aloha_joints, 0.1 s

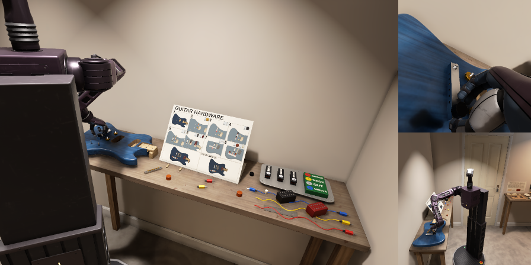R joints 84 14 -132 91 64 -81 159, 474 -120 82, 1 0 -100, 37 -93 0, 29, tips 12 19 104, 20 60 105, 5 60 105, -8 34 55, -18 33 50. Torso joints 838. Base. Camera -713 -203 657, 83 -35 -44, -36 -93 7
[1.474, 0.251, -2.300, 1.595, 1.112, -1.411, 2.772, 0.36, 0.012, 0.019, 0.104, 0.020, 0.060, 0.105, 0.005, 0.060, 0.105, -0.008, 0.034, 0.055, -0.018, 0.033, 0.050, 0.838, 0.000, 0.000, 0.000]

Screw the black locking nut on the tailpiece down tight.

[1.478, 0.255, -2.303, 1.604, 1.102, -1.406, 2.765, 0.37, 0.012, 0.018, 0.104, 0.020, 0.060, 0.105, 0.005, 0.061, 0.105, -0.008, 0.034, 0.055, -0.018, 0.032, 0.049, 0.838, 0.000, 0.000, 0.000]
